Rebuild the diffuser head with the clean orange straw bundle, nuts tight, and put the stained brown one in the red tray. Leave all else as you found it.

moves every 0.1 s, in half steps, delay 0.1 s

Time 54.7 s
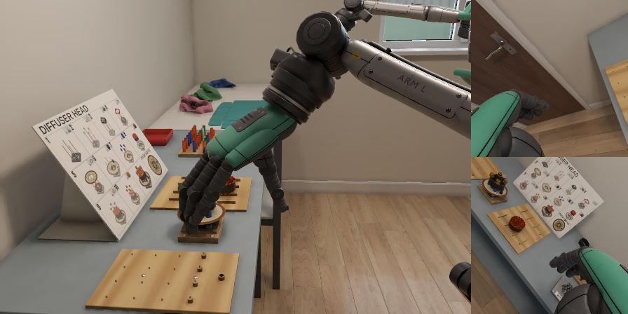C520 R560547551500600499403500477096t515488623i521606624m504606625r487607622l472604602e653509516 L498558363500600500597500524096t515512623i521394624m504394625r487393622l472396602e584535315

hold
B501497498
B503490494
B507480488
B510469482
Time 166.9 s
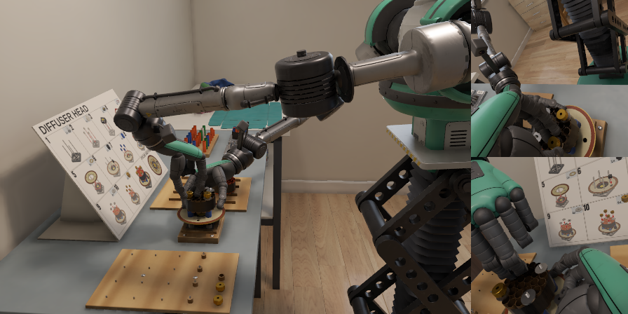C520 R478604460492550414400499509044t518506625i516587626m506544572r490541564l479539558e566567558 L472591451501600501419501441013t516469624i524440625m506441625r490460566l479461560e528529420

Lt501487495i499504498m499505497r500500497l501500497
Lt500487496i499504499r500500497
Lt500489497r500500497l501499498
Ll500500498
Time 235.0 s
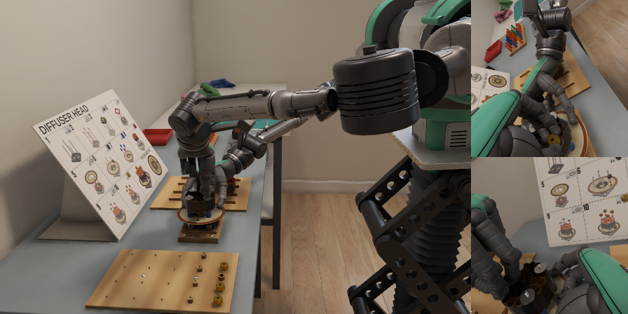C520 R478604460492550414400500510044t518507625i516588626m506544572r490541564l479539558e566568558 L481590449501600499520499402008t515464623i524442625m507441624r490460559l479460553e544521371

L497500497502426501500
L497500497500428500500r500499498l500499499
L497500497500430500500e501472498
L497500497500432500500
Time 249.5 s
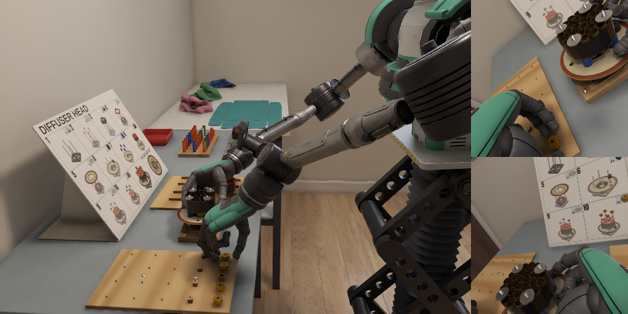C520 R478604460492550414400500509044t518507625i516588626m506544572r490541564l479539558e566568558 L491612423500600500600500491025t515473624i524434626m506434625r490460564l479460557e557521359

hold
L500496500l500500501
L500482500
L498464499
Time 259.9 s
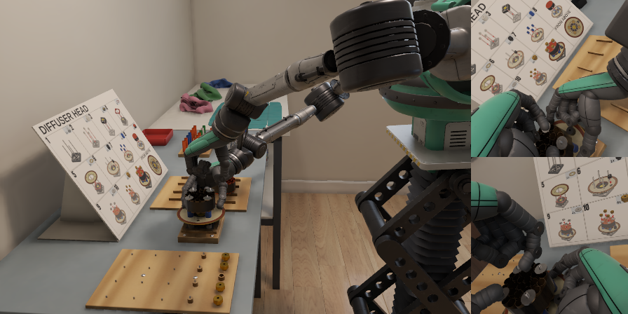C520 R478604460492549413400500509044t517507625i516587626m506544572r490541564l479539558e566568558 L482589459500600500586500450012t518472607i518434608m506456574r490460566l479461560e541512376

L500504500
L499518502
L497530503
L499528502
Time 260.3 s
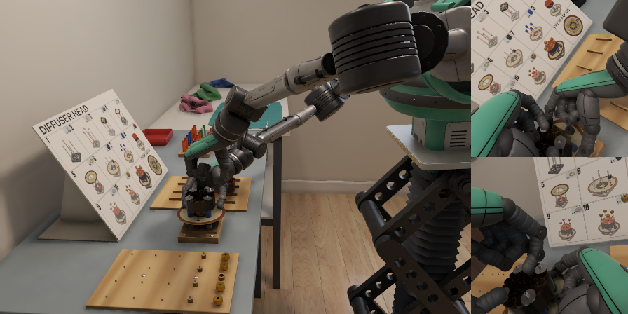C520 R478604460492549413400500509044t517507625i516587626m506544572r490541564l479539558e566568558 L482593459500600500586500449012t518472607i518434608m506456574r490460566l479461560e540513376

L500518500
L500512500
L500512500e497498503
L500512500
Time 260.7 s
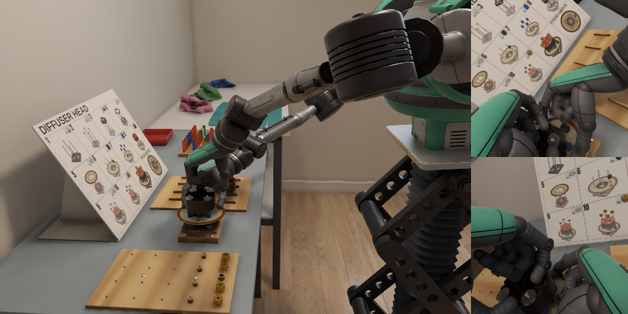C520 R478604460492549413400500509044t517507625i516587626m506544572r490541564l479539558e566568558 L482596459500600500586500450012t518472607i518434608m506456574r490460566l479461560e539515377

L499508502
L500506500
hold
hold
L500502500
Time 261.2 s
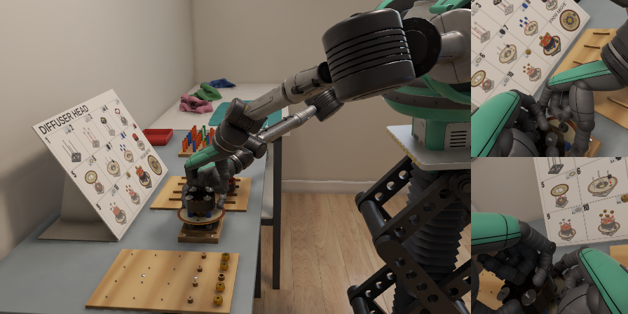C520 R478604460492549413400500509044t517507625i516588626m506544572r490541564l479539558e566568558 L482597459499600500586501449012t518472606i518434607m506456574r490460566l479461560e539515378

L500500500t500497500i500502501
Lt500495500i500504501
hold
Li501505500
Lt500503500i501505500
Lt500503500
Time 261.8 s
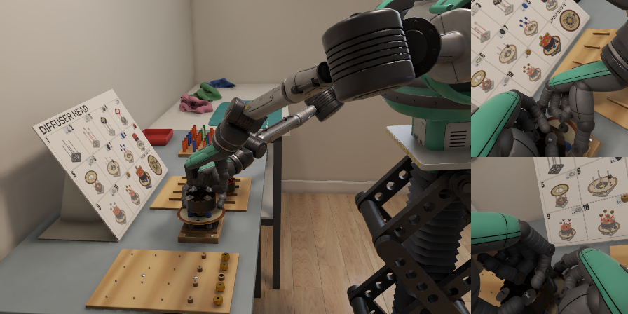C520 R478604460492549413400500509044t517506625i516587626m506544572r490541564l479539558e566568558 L482596459499600500586500449006t517468607i518439608m506456574r490460566l479461560e539515377

Lt500502500i499500500
Lt500497499i500501499m500500499r500500499l500500499
Lt500495498i500502498m500500497r500500497l501500497
hold
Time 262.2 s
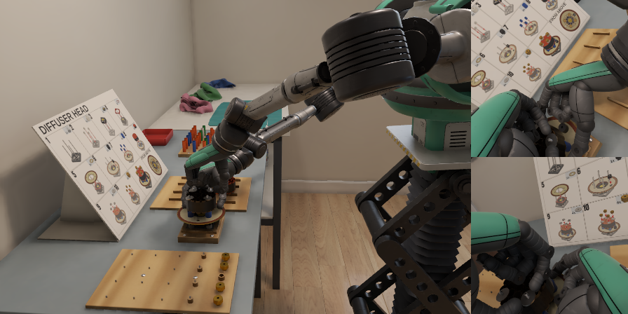C520 R478604460492549413400500509044t517506625i516587626m506544572r490541564l479539558e566568558 L482597459500600500586500449007t517470606i518441607m506456574r490460566l478461560e539515378

Li500504499m500500497r500500497
Li501504499m500500497r500500497l501500497
Lm500500497
Lm500500497r500500497
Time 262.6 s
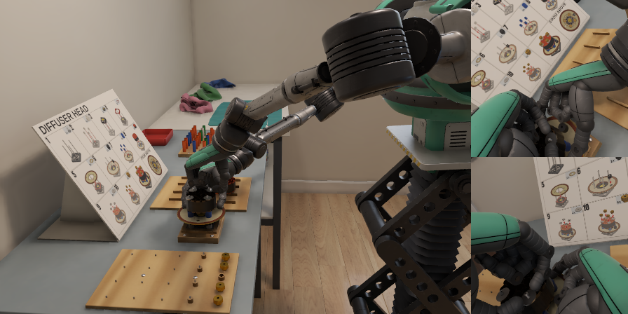C520 R478604460492549413400500509044t517506625i516587626m506544572r490541564l479539558e566568558 L482596459500600500586500449005t518468606i518440608m507456570r490460562l479461556e539515377

Lm500500497r500499497l500499498
L500500500
L500496500m500500497
L500492500
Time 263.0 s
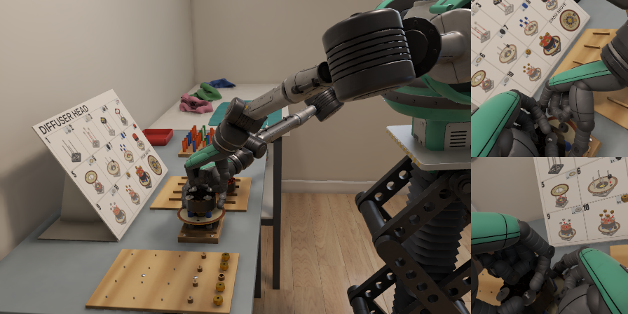C520 R478604460492549413400500509044t517506625i516587626m506544572r490541564l479539558e566568558 L482596459500600500586500450005t518468606i519440608m507456567r490459559l479460553e539515377

L500488500t500498499i500505498r499499499l500499499
L500484500t500499499i500504498
L500480500t500500499m500500501r500499500l500500501
L500478500m500500502r500500502
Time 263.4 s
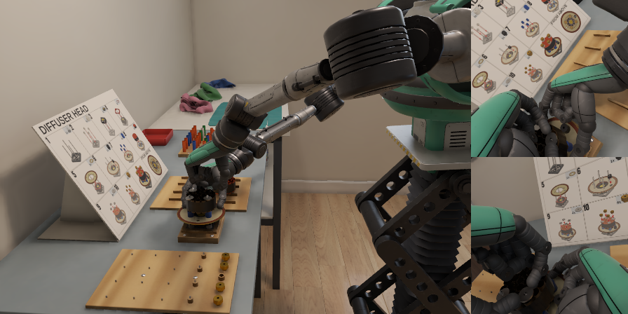C520 R478604460492549413400500509044t517506625i516587626m506544572r490541564l479539558e566568558 L482594459500600500586500450005t518468607i518440608m507456565r490459558l479459552e540514377

L500480500
L497480500m500500502l500500501
hold
hold
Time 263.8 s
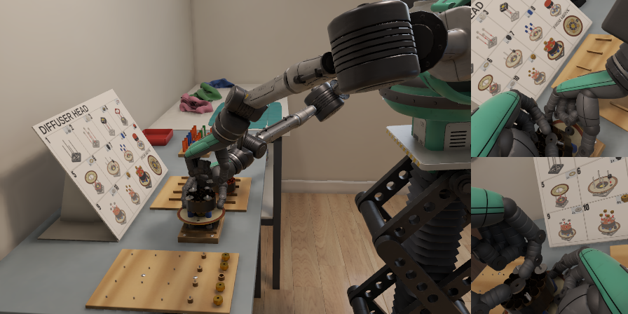C520 R478604460492549413400500509044t517506625i516587626m506544572r490541564l479539558e566568558 L482590459500600500586500449005t518469606i518440608m507456567r490459560l478460554e540512376

hold
L491482492500498500500
L476466479500494500500
L452472457500486500500
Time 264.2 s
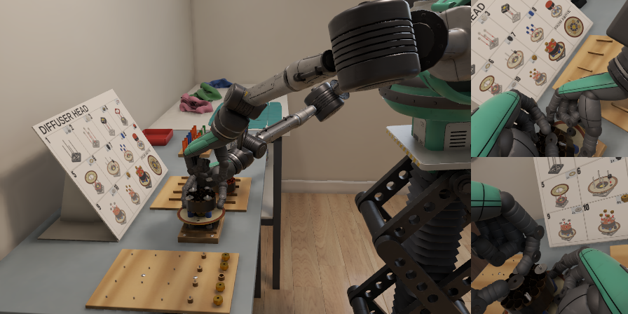C520 R478604460492549413400500509044t517506625i516587626m506544572r490541564l479539558e566568558 L480587458499600500587500450005t518469606i518440608m507456568r490459560l478460554e541511375

L432492438500478500500e505494494
L420502430501476498500e501500498
L417502428500476500500e496502505
L419502429500476500500e492506509
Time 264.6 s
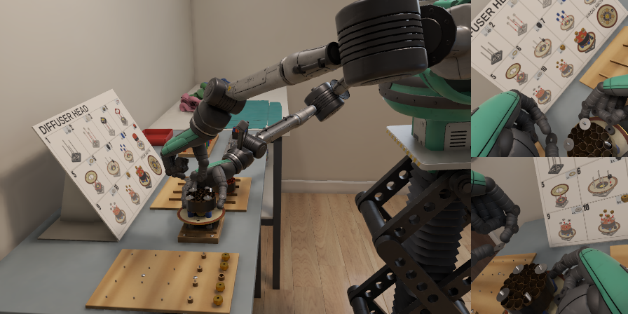C520 R478604460492549413400500509044t517506625i516587626m506544572r490541564l479539558e566568558 L467585446500600501593500463005t518469606i518440608m507456568r490459560l478460554e541510375

L419502429499474502500e488508514
L419508429499476502500i501504498e486508520
L423520430499476502500t500498500m500500499
L434538442499480502500t499497499i501505497r500499499l501500499
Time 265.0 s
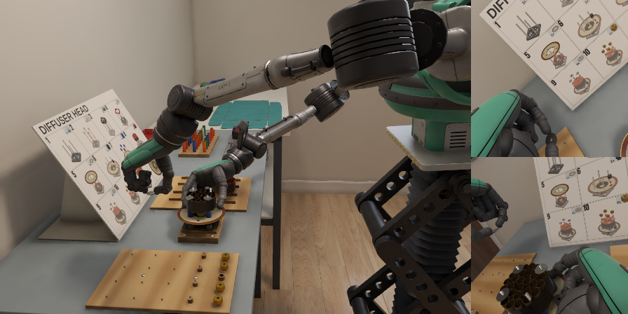C520 R478604460492549413400500509044t517506625i516587626m506544572r490541564l479539558e566568558 L450587431500600500598500480005t518469606i518441608m507456568r490459560l478460554e539512378

L451560456499484502500m500500498r500499498
L469576474t500496498i501505498l500499498
L483584489499496502500m500499498
L495588496r500500499
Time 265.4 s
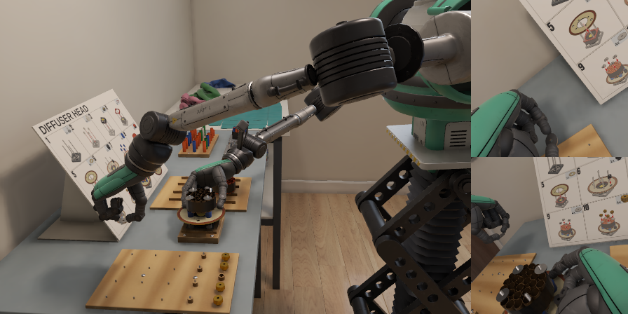C520 R478604460492549413400500509044t517506625i516587626m506544572r490541564l479539558e566568558 L441599422501600500599499490005t517469607i518441607m507456566r490458558l478459553e535521385

L500580500e491538526
L502562501502500501500e495528522
L500542503t499498498i500504498
L500526500i500503498m500501502r500500501l501501501
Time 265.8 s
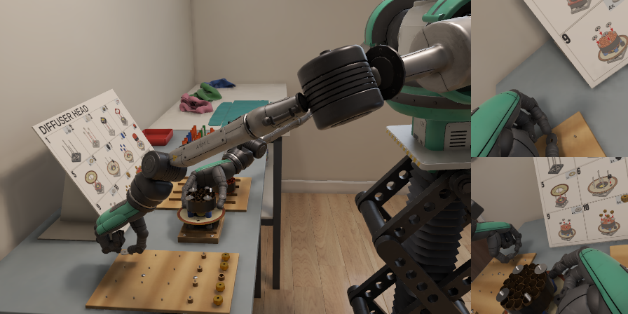C520 R478604460492549413400500509044t517506625i516587626m506544572r490541564l479539558e566568558 L441613422500600500600500490006t518469607i519441608m507455565r490458558l478459552e534527388

L500520500t500498499i500503499
Lt500499500i500501500m500500501l500500501
Lt500501500i501500500m500499499r500500499l500499499
L500502500t500502500i500499500
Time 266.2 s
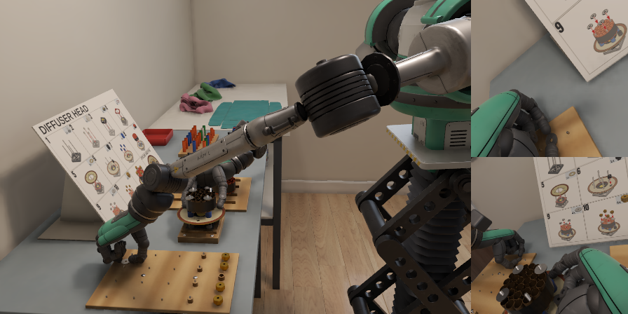C520 R478604460492549413400500509044t517506625i516588626m506544572r490541564l479539558e566568558 L441618422500600500600500490005t517468607i518441608m507456566r490458559l478459553e534529390

Lt500503500i500498500l500500499
Lt500504500i499496500
Lt500505500i499493500m500501501r500500501l500501501
Lt500505500i499493500m500501505r500502503l501502503
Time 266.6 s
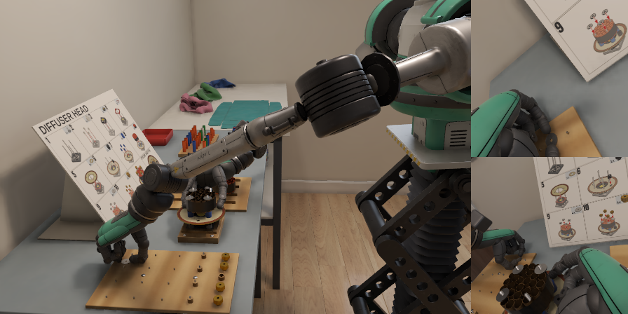C520 R478604460492549413400500509044t517506625i516588626m506544572r490541564l479539558e566568558 L441618422500600500600500490009t517471607i518439608m507455565r490458557l478459552e534529390

Li499494500m500500506r500501506l501502503
Li499496500m500500506l501501505
L500500500t500499500i499498500m500500505r500500506l500500505
Lt500498499i500502500r500500503
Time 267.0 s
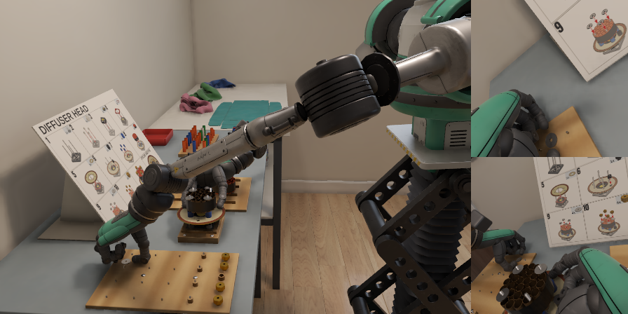C520 R478604460492549413400500509044t517506625i516587626m506544572r490541564l479539558e566568558 L441618422500600500600500490016t517475607i517432607m507456571r490459562l479461556e534529390

Lt500496499i501505499m500501499r500500499l500500499
Lm500500497
Lt500497499r500500497l501499497
L500498500t500500501i499498501m500500502r500500502l500500502
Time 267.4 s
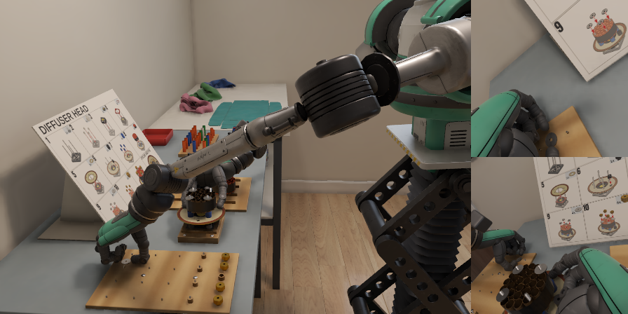C520 R478604460492549413400500509044t517506625i516587626m506544572r490541564l479539558e566568558 L441618422500600500600500490011t517472606i518436606m507456571r490459563l478461557e534529390

L500492500t500501501r500500502l500500502
L500484500
L500478500r500500502l500500501
L502472501
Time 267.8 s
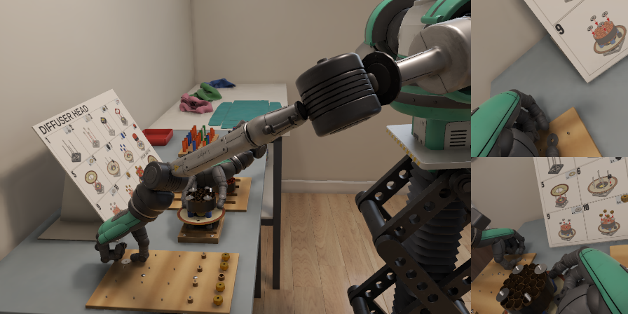C520 R478604460492549413400500509044t517506625i516587626m506544572r490541564l479539558e566568558 L441616422500600500600500490012t517472606i517434608m507457574r490459565l478461559e534529389

L503458505r500500501
L506440508
L511420512e506450474
L517406520500502500500
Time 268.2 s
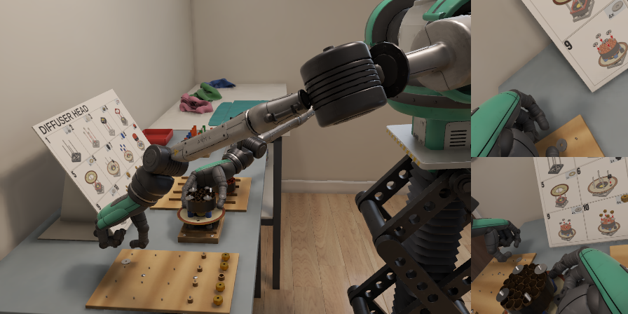C520 R478604460492549413400500509044t517506625i516587626m506544572r490541564l479539558e566568558 L442606423500600500600500490012t517472606i517434608m507456574r490460566l478461559e535521384

L532412537498510499500
L544428553498516499500
L557454569500524497500
L565478578501528498500e509478489
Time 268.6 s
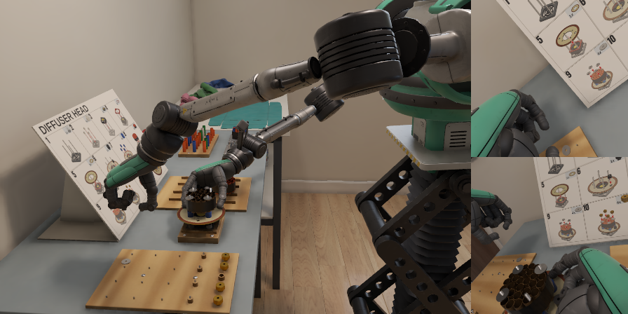C520 R478604460492549413400500509044t517506625i516588626m506544572r490541564l479539558e566568558 L449589432499600500598501483012t517472606i517434608m507456574r490460566l478461559e538513379

L569494582501530498500
L569498582501530498500
L568500581501530498500
L563502574500528500500
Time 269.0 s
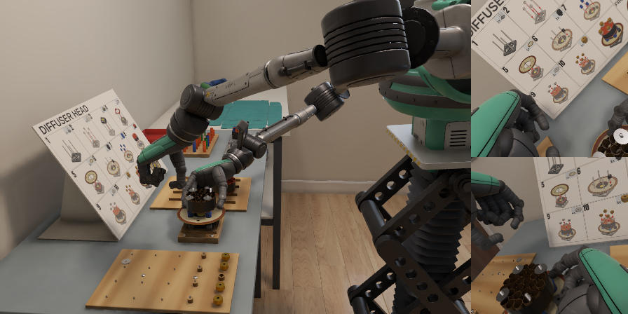C520 R478604460492549413400500509044t517506625i516588626m506544572r490541564l479539558e566568558 L461587447500600500594500465012t517472606i517434608m507456574r490460566l478461559e538511379

L549508557500522500500
L532514537501514498500e493498512
L514510517501508498500e494496510
L505504507e499500502
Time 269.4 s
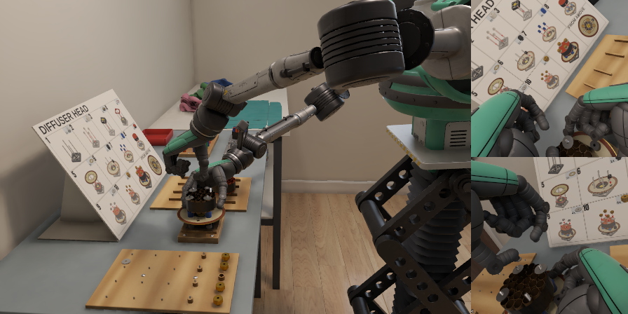C520 R478604460492549413400500509044t517507625i516588626m506544572r490541564l479539558e566568558 L472589460500600500586500450012t517472606i517434608m507456574r490460566l478461559e537511381

hold
hold
L498498499
hold
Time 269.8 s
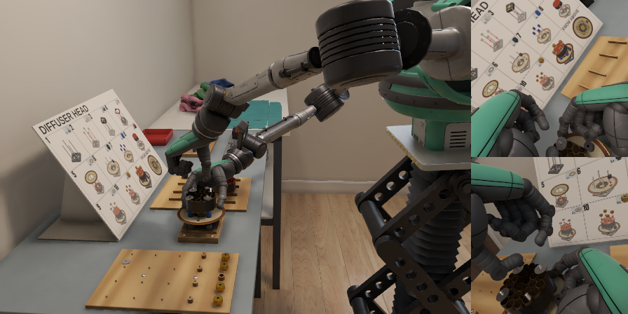C520 R478604460492549413400500509044t517507625i516588626m506544572r490541564l479539558e566568558 L472589460500600500586500449012t517472606i517434608m507456574r490460566l478461559e537511381

hold
L500500497
hold
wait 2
L500516503
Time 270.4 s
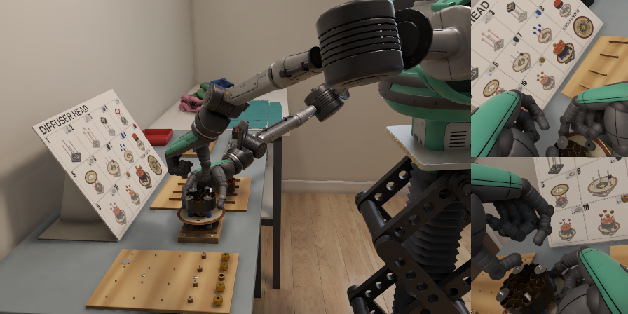C520 R478604460492549413400500509044t517507625i516588626m506544572r490541564l479539558e566568558 L472589460500600500586500449012t517472606i517434608m507456574r490460566l478461559e537511381

L499530504
L499530504
L500518503
L500512500
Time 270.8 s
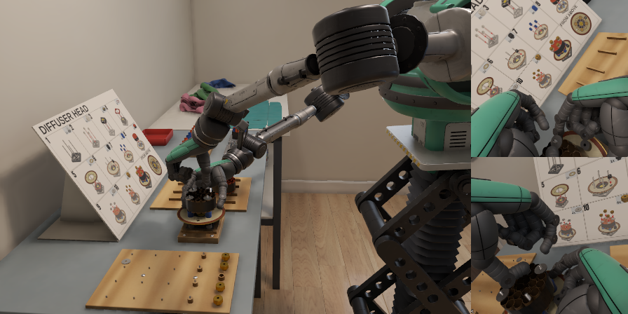C520 R478604460492549413400500509044t517506625i516588626m506544572r490541564l479539558e566568558 L472594460500600500586500449012t517472606i517434608m507456574r490460566l478461559e536514382

L500510500
L500512500
L500512500
hold
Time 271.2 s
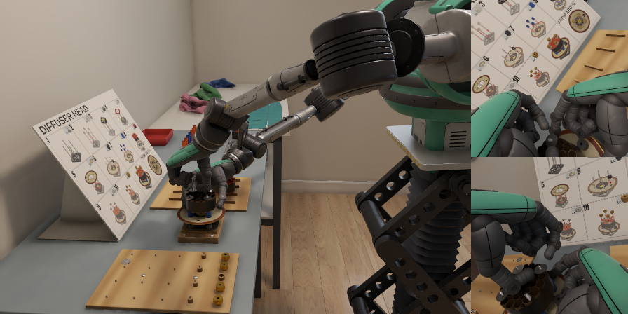C520 R478604460492549413400500509044t517506625i516588626m506544572r490541564l479539558e566568558 L472596461500600500586500449012t517472606i517434608m507456574r490460566l478461559e536515382

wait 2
L500500500t500498500i500503500
Lt500495500i500505500
hold
Li500505500
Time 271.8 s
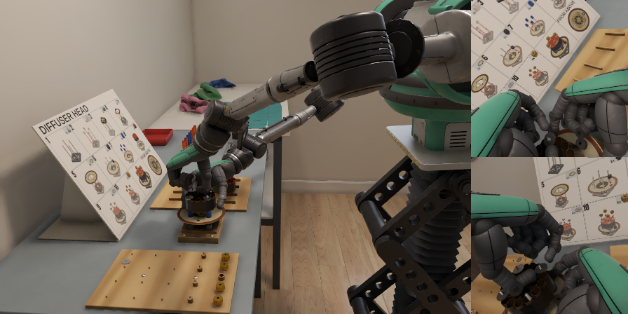C520 R478604460492549413400500509044t517507625i516588626m506544572r490541564l479539558e566568558 L472597461500600500586500449008t517469606i518437608m507456574r490460566l478461559e536515382

Li500505500
Lt500504500i500505500
L498500499t500501500i500502499r500500499
Lt501498499i501502498m500500497r500500497l501500498
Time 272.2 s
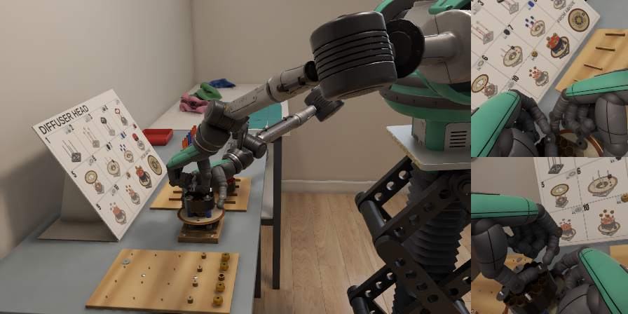C520 R478604460492549413400500509044t517506625i516587626m506544572r490541564l479539558e566568558 L472597461500600500586500449006t517470606i518441608m507456574r490460566l478461559e536515382

hold
Lt501496498i501504498m500500497r500500497l501499497
Lm500500497r500500497
Lm500500497l500500498
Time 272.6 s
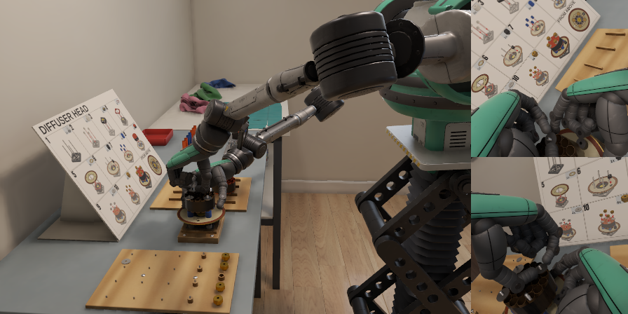C520 R478604460492549413400500509044t517506625i516588626m506544572r490541564l479539558e566568558 L472597460500600500586500449005t518468606i519440608m507456571r490460563l479460557e536515382

Lt499497499m500500497r500500497l500500498
Lm500500497r500500497l500500498
L500498500
L500494500m500500497r500499498l500499498
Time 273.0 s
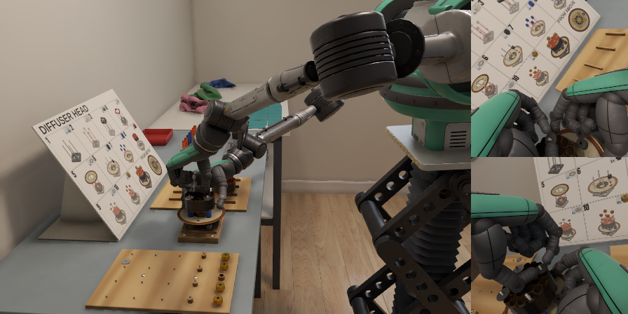C520 R478604460492549413400500509044t517506625i516588626m506544572r490541564l479539558e566568558 L472597460500600500586500449005t518468607i518440608m507456567r490460560l479460554e536515382

L500490500
L500484500
L500482500m500499499r499499499
L500480500e501486498
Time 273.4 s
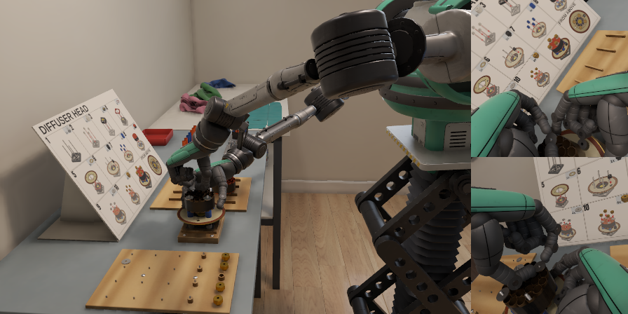C520 R478604460492549413400500509044t517506625i516587626m506544572r490541564l479539558e566568558 L472594460500600500586500449005t517468607i518440608m507456564r491459558l478459553e536514382

L500478500e501484498
L500478500e503488497
L500486500e503494497
Le500496500
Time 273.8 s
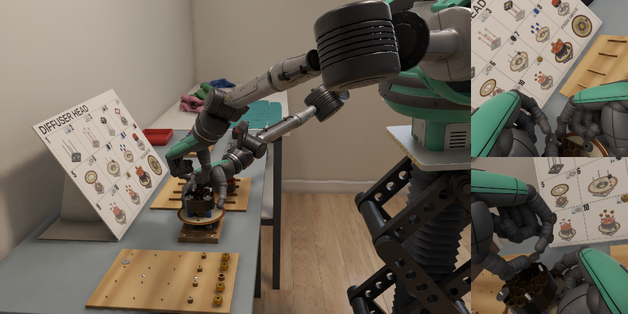C520 R478604460492549413400500509044t517507625i516588626m506544572r490541564l479539558e566568558 L472591460500600500586500449005t517468607i518440608m507455564r490458558l478459552e537512381

hold
L500500500
hold
hold
